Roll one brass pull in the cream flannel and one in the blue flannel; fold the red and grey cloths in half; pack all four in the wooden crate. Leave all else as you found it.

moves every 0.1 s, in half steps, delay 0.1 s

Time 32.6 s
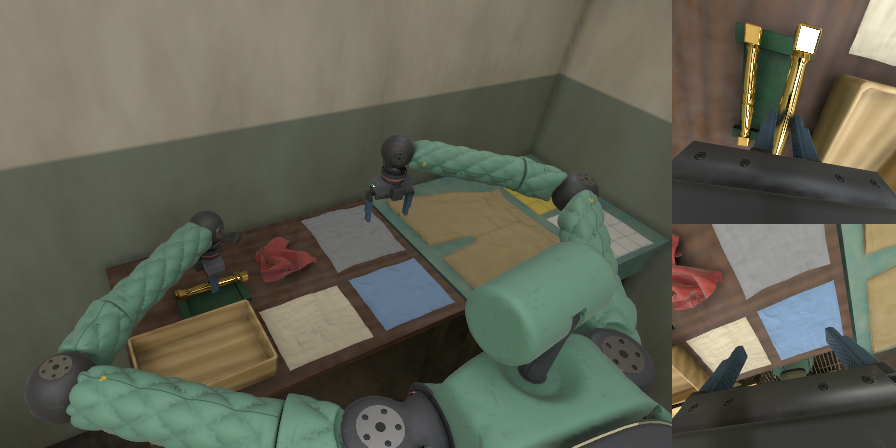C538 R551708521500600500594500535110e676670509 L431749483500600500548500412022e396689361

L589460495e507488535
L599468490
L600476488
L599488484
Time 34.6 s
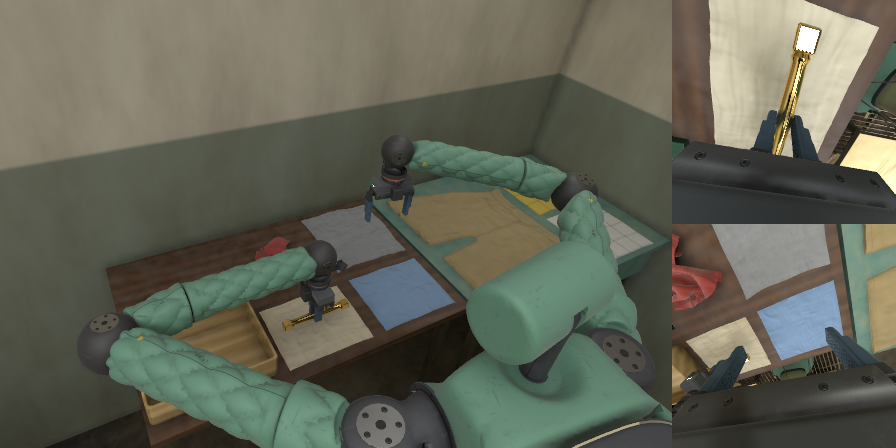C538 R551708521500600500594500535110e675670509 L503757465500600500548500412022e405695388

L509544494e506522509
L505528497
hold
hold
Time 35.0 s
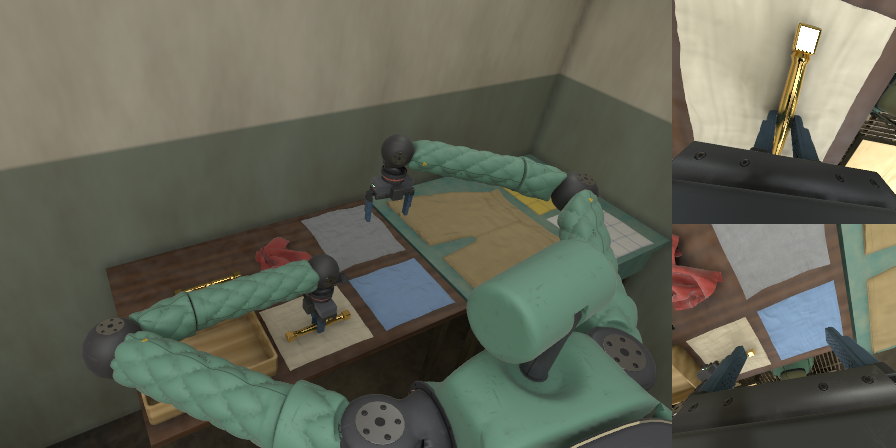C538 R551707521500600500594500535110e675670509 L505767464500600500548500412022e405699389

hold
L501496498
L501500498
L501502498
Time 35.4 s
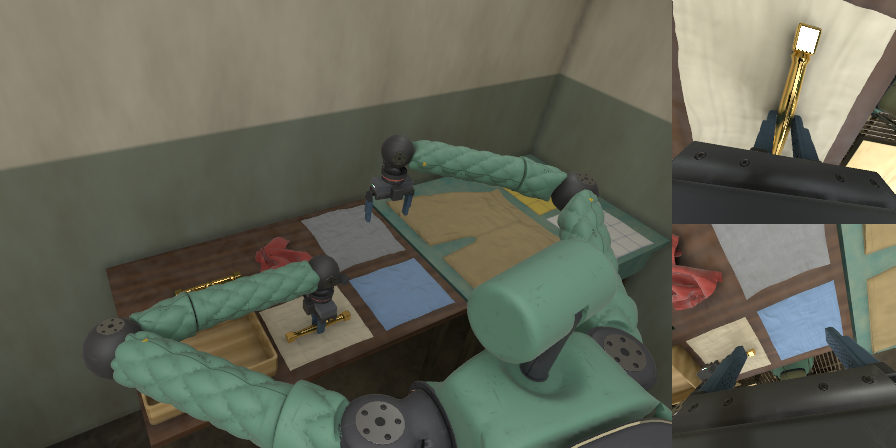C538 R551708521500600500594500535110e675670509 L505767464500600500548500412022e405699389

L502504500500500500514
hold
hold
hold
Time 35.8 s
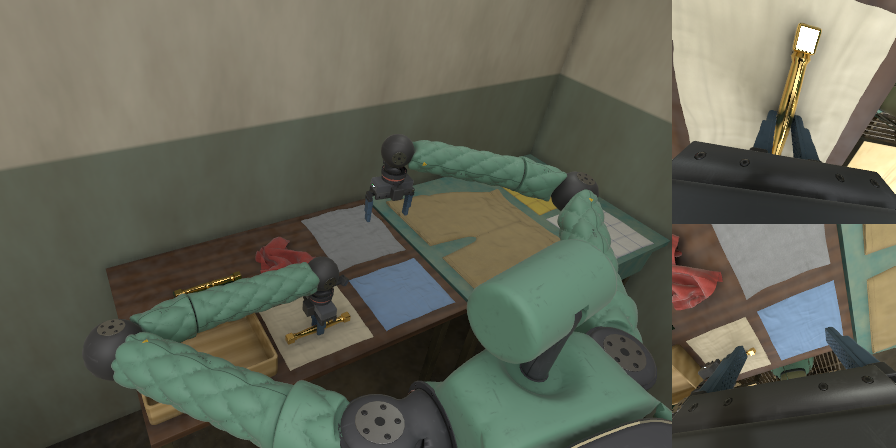C538 R551707521500600500594500535110e675670509 L505768464500600500548500412035e405700389

hold
hold
hold
L503476497
L503458497
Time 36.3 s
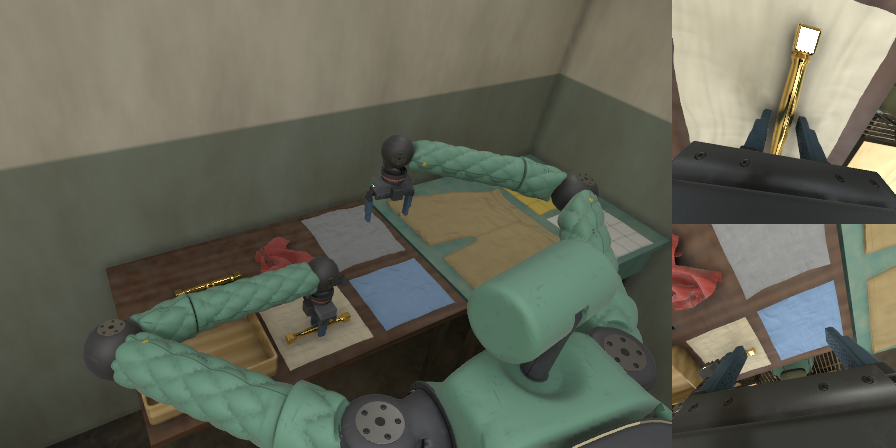C538 R551708521500600500594500535110e675670509 L505768464500600499548499412036e405700389

L503454497
L505468495
L513482478
L523492461
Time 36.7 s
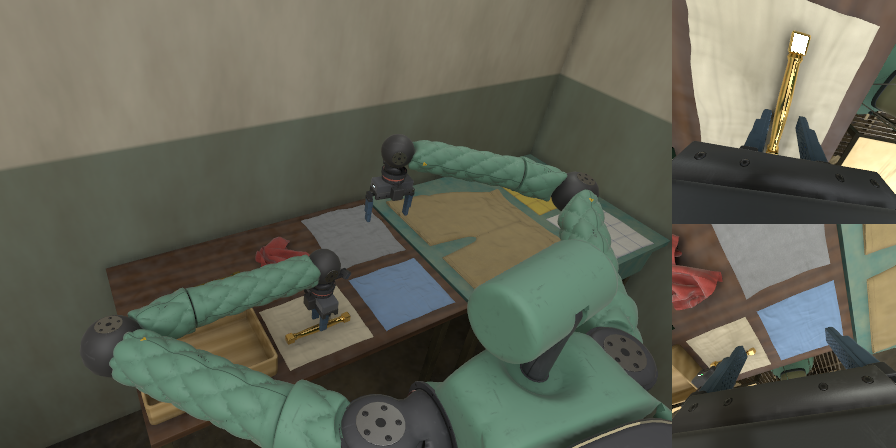C538 R551708521500600500594500535110e675670509 L506760462500600500548500412036e405697388

L531496449e503502503
L531500449e500502502
L521506462
L515516476
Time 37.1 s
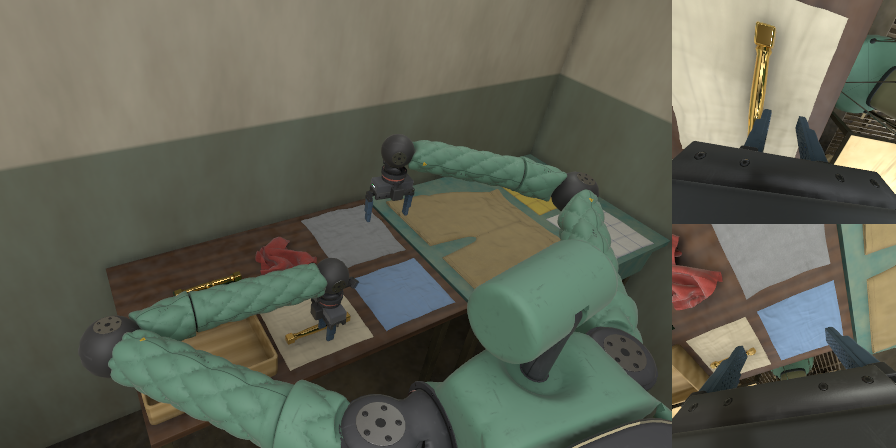C538 R551708521500600500594500535110e675670509 L511761453500600500548500412036e405696388

L507528488
L506536490
L503524495
L503508497
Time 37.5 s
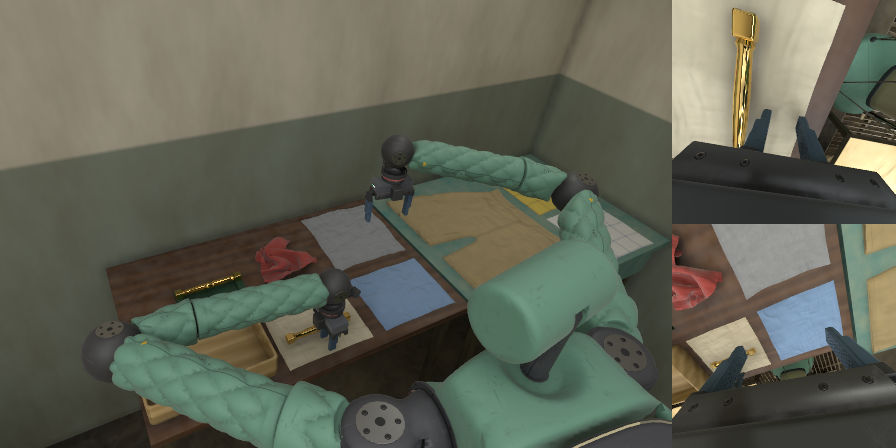C538 R551708521500600500594500535110e675670509 L513767451500600499548499412036e405700388

hold
hold
L502500500
L502504500
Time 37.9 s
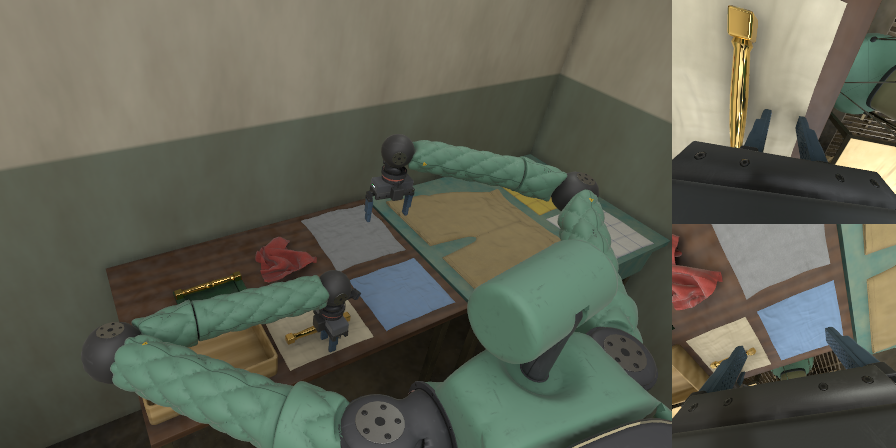C538 R551708521500600500594500535110e675670509 L513767451500600500548500412036e405701388

L501508498
L501508498
hold
hold
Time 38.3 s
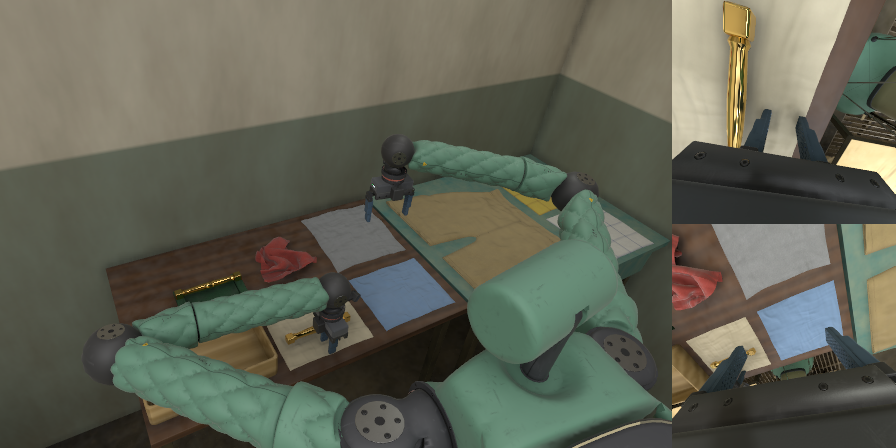C538 R551708521500600500594500535110e675670509 L513769451500600500548500412036e405702387

L500500500
L500502500500500500493
L500502502
L499502504500500500490
L499502504
L499502504500500500493
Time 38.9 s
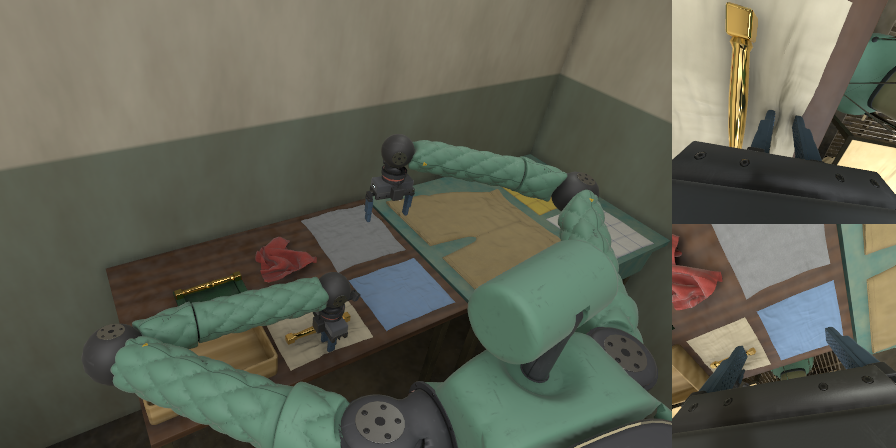C538 R551708521500600500594500535110e675670509 L513769451500600500548500412025e405702387

L497502505
L497502505500500500496
L497502505
L499502504500500500496
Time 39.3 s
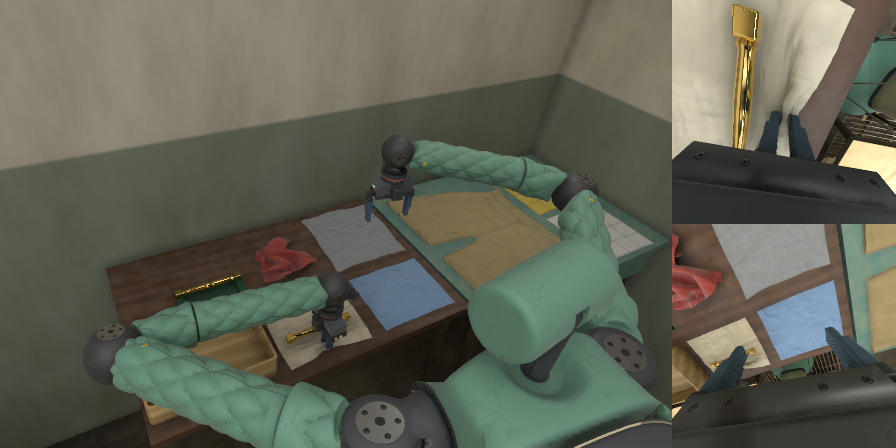C538 R551708521500600500594500535110e675670509 L512769452500600500548500412014e405702387

L499502504
L497502505500500502495
L497502505500500502495
hold
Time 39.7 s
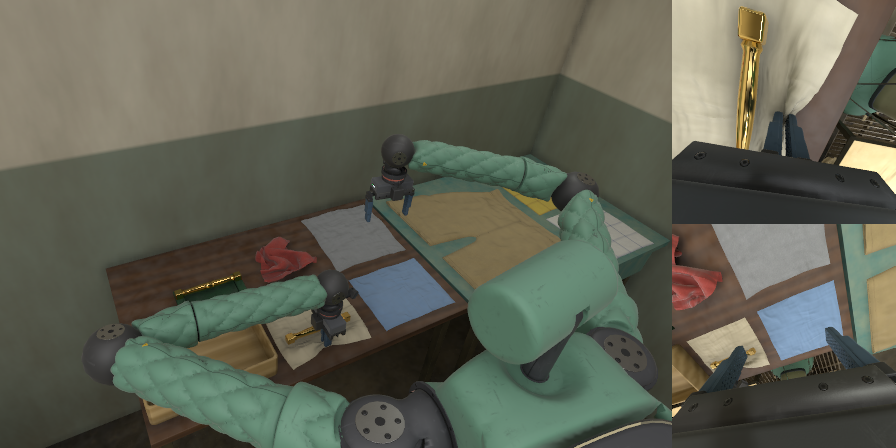C538 R551708521500600500594500535110e675670509 L511769454500600500548500412007e405702388

L499502502
hold
L500502500
hold
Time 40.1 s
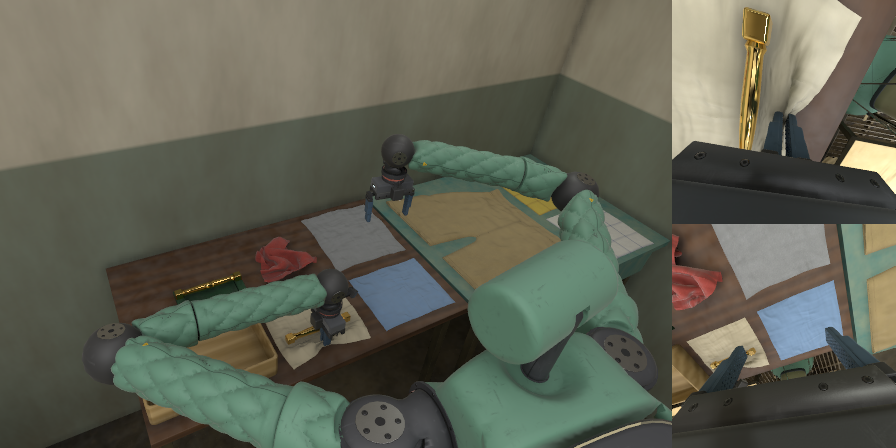C538 R551708521500600500594500535110e675670509 L511769454500600500548500412007e405701388

hold
L500490500
L499480502
L498472507500500500500
L498472509498500499500
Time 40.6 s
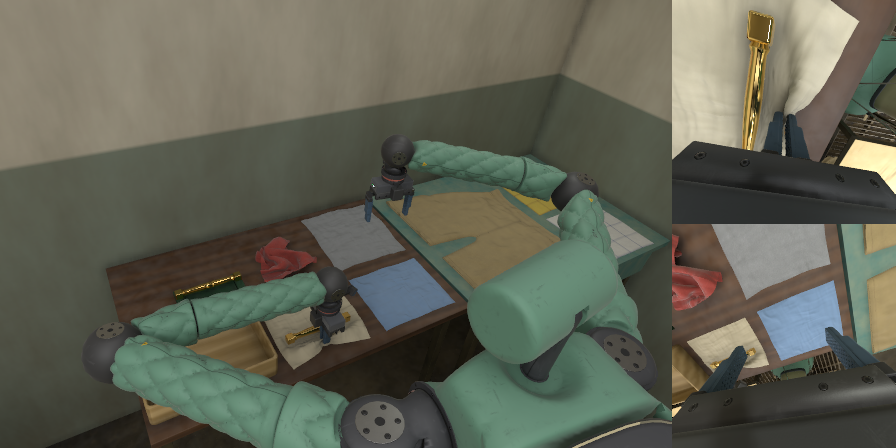C538 R551708521500600500594500535110e675670509 L510767455500600500548500412006e405701388

L495472512490500494500
L494474516481500490500e500488510
L489476521476500487500e503490514
L489482523474500486500
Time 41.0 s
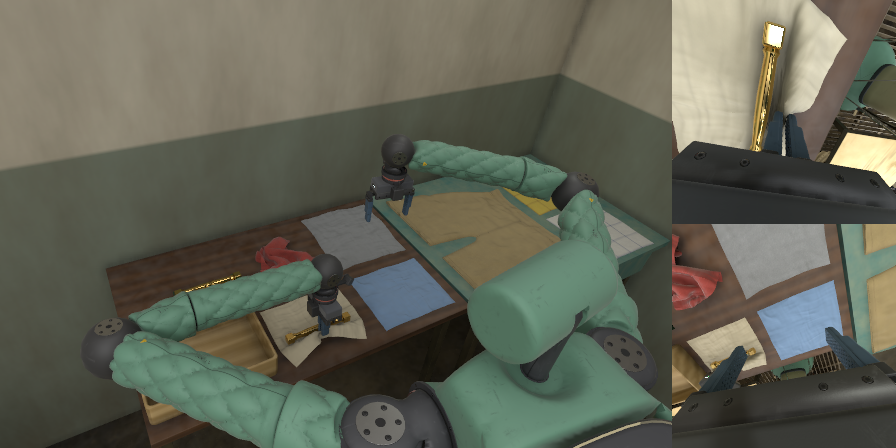C538 R551708521500600500594500535110e675670509 L509761459506599489548487413006e405697389

L489488521474500486500
L490494519473500484500
L491496515473500484500
L493498512472500486500
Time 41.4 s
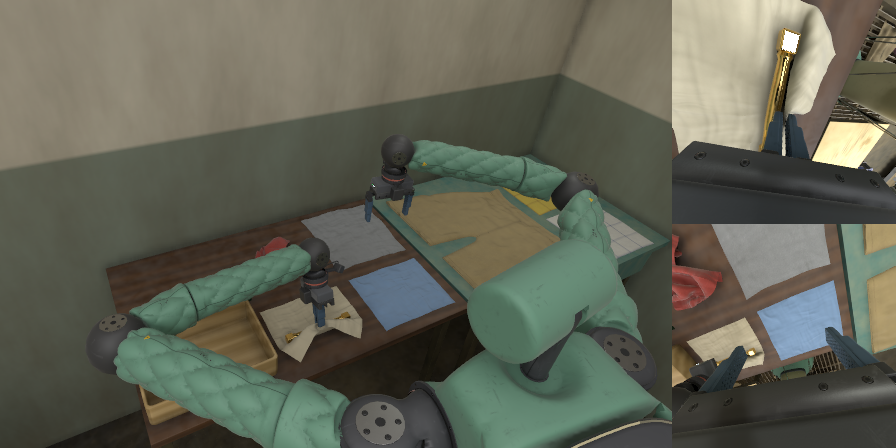C538 R551708521500600500594500535110e675670509 L506760462515595473546469417006e406698391

L495502514471500484500
L497506511474500486500
L498504507484500492500
hold
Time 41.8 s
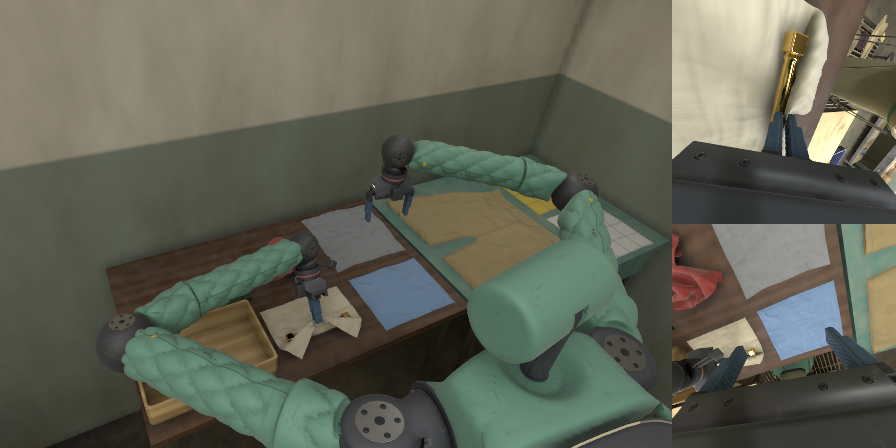C538 R551708521500600500594500535110e675670509 L505761465525586455541449425006e408702395

L501496498500500500500
hold
hold
hold
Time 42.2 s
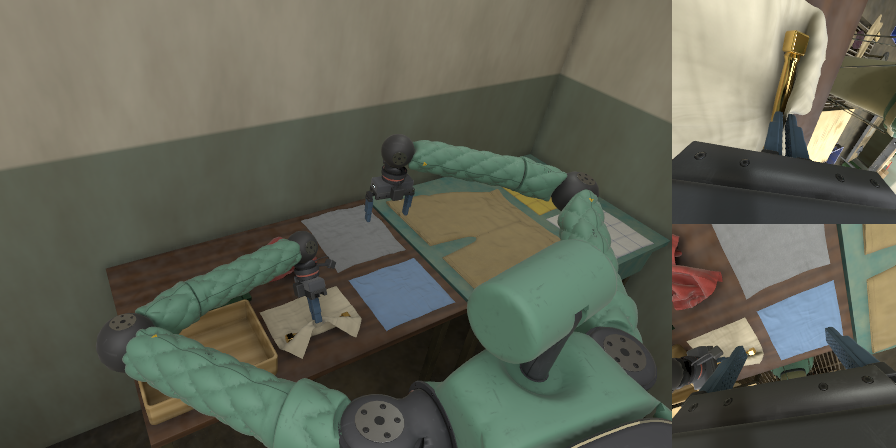C538 R551707521500600500594500535110e675670509 L505761465525585454541448425006e409703395

hold
L502498500
hold
L503494495507500504500e501492504
L506492490519500512500
L509490485527500516500
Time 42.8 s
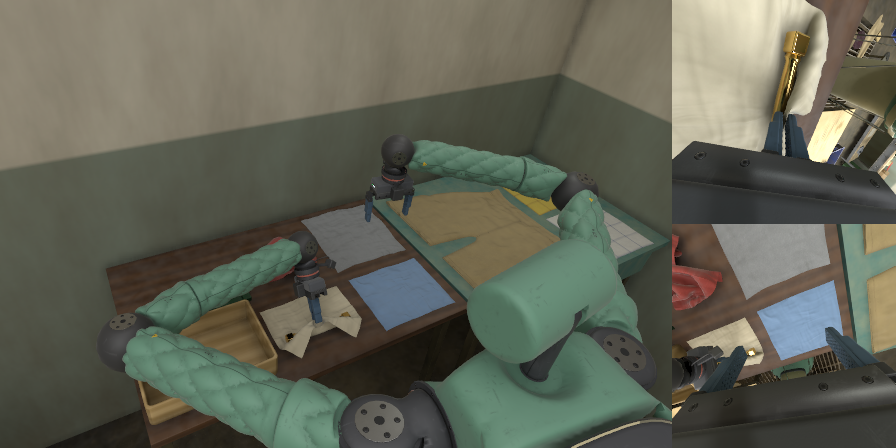C538 R551708521500600500594500535110e675670509 L505761465524586455542449425006e409702395

L510492483529500516500
L510494483529500516500
L512498481529500516500
L513504478528500514500
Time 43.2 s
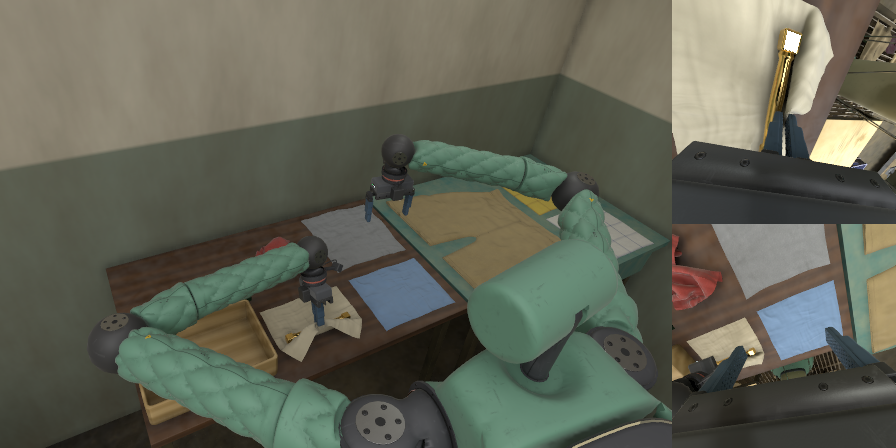C538 R551707521500600500594500535110e675670509 L507760462513596476547473416006e406698390

L515508476526500514500
L516516473524500515500
L515522476522500515500e500504502
L513524478517500510500
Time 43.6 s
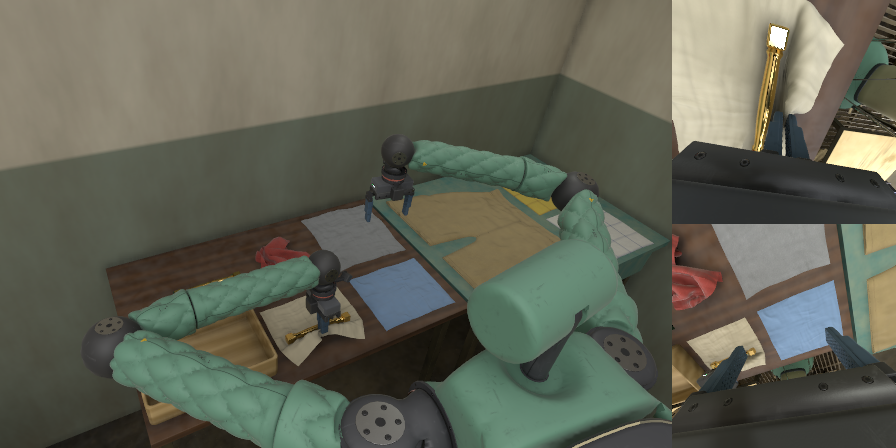C538 R551708521500600500594500535110e675670509 L509762458504600492548491413006e405698388

L511520485
L508520490
L504518493500500500508
L504512493
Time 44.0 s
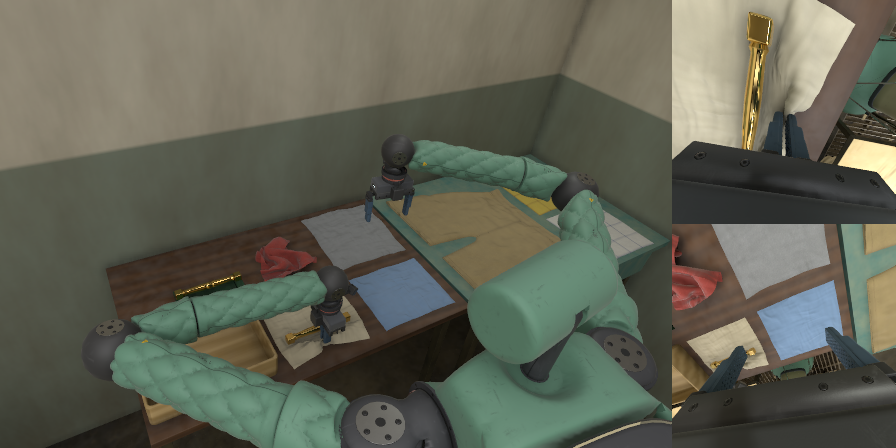C538 R551708521500600500594500535110e675670509 L511767454500600499548500412006e405700388

L506504490500500500516
L506500490
L506500490500500500508
L506500490
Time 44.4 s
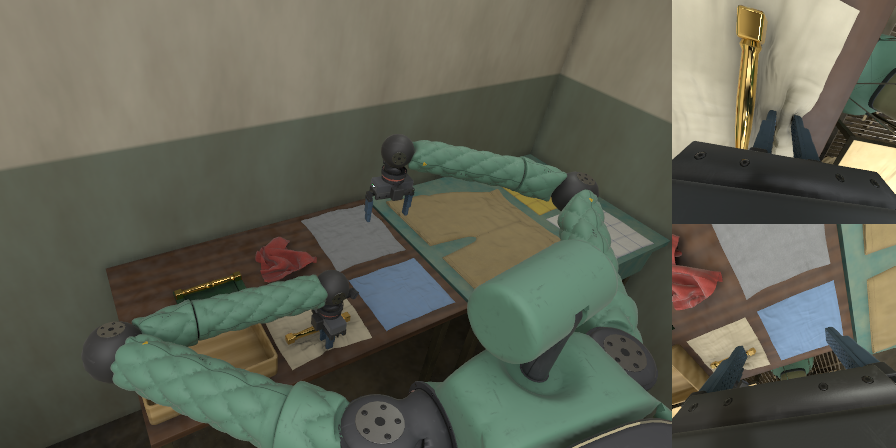C538 R551707521500600500594500535110e675670509 L512769453500600500548500412030e405701388

L506500490500500500508
L508500490
L508500490
L504498493
